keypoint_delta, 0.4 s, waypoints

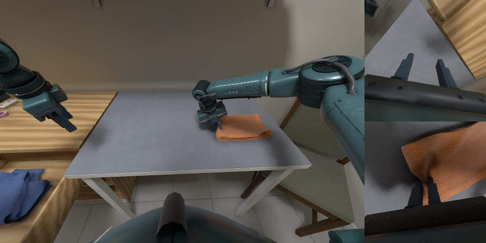R 165 411 428, 44 90 3, 90 -44 5, 11. L -352 263 299, 0 98 20, -62 -16 77, 49. Base. Head -3 41. Camera 606, 0 66 75, 100 0 0

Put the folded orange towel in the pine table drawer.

R507480499503498500493504500 L500500500
